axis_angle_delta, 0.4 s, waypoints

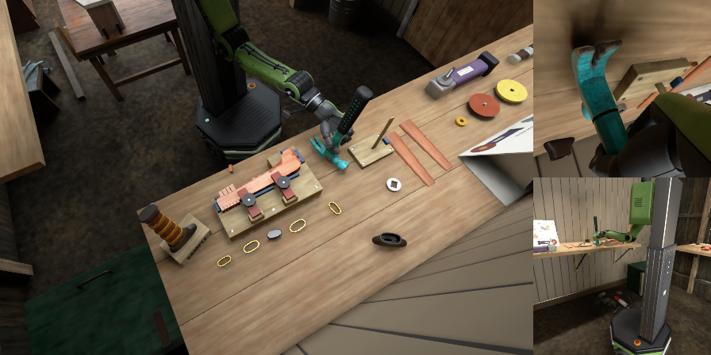R 754 -218 930, 85 -51 11, 46 65 -60, 0, tips 41 49 112, 20 41 62, 5 41 64, -10 38 59. Base. Camera 896 -673 1623, -30 31 -90, 72 70 -1

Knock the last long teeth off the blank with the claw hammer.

position: -0.1 0.0 0.1; thumb: -1.1 -2.7 1.4; index: 0.1 1.1 5.4; middle: 0.0 1.0 4.1; ring: -0.1 -0.2 2.7
base: 0.0 0.0 0.0
